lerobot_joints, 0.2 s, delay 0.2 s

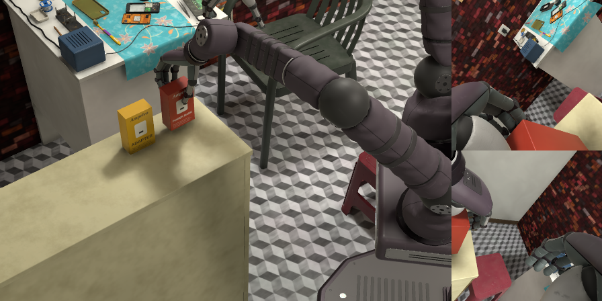R joints -15 4 6 103 -39 49 34, 583 -193 215, 0 0 -100, 100 0 0, 114, tips 15 -24 137, 21 109 141, 4 109 141, -13 110 136, -28 111 118. L joints -5 39 34 86 -60 42 11, 703 -30 105, 18 18 -97, -69 72 0, 35, tips 16 -14 140, 21 -64 141, 4 -64 141, -13 -64 135, -28 -62 121. Torso joints 492. Camera 350 1376 1319, 12 -70 -70, -99 -15 -1
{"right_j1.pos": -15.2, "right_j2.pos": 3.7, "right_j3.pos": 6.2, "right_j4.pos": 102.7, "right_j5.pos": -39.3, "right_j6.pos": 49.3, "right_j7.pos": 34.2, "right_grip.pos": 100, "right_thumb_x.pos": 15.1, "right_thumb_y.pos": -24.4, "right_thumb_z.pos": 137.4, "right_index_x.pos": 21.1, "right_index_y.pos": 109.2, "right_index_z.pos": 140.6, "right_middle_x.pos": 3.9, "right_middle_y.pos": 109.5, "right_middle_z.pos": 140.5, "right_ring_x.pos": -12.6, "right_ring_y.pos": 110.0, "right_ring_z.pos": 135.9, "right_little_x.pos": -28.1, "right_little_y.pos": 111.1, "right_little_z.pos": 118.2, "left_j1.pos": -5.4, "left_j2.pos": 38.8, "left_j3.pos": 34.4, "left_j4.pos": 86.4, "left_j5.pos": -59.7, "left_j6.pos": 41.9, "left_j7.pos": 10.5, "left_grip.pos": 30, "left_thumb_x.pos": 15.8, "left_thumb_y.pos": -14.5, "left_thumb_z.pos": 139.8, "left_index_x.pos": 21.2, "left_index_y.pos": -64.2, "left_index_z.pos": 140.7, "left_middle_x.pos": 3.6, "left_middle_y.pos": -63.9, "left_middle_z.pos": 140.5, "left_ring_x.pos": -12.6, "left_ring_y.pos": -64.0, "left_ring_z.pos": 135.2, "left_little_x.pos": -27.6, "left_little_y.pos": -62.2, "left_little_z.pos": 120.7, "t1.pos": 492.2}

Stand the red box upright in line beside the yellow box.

{"right_j1.pos": -15.2, "right_j2.pos": 3.7, "right_j3.pos": 6.2, "right_j4.pos": 102.7, "right_j5.pos": -39.2, "right_j6.pos": 49.3, "right_j7.pos": 34.2, "right_grip.pos": 100, "right_thumb_x.pos": 15.1, "right_thumb_y.pos": -24.4, "right_thumb_z.pos": 137.4, "right_index_x.pos": 21.1, "right_index_y.pos": 109.2, "right_index_z.pos": 140.6, "right_middle_x.pos": 3.9, "right_middle_y.pos": 109.5, "right_middle_z.pos": 140.5, "right_ring_x.pos": -12.6, "right_ring_y.pos": 110.0, "right_ring_z.pos": 135.9, "right_little_x.pos": -28.1, "right_little_y.pos": 111.1, "right_little_z.pos": 118.2, "left_j1.pos": -6.5, "left_j2.pos": 39.4, "left_j3.pos": 33.2, "left_j4.pos": 86.4, "left_j5.pos": -61.0, "left_j6.pos": 41.4, "left_j7.pos": 12.5, "left_grip.pos": 17, "left_thumb_x.pos": 13.8, "left_thumb_y.pos": -30.5, "left_thumb_z.pos": 136.8, "left_index_x.pos": 20.7, "left_index_y.pos": -55.0, "left_index_z.pos": 138.0, "left_middle_x.pos": 3.8, "left_middle_y.pos": -59.5, "left_middle_z.pos": 139.0, "left_ring_x.pos": -12.6, "left_ring_y.pos": -63.8, "left_ring_z.pos": 135.0, "left_little_x.pos": -27.1, "left_little_y.pos": -61.7, "left_little_z.pos": 120.6, "t1.pos": 492.3}
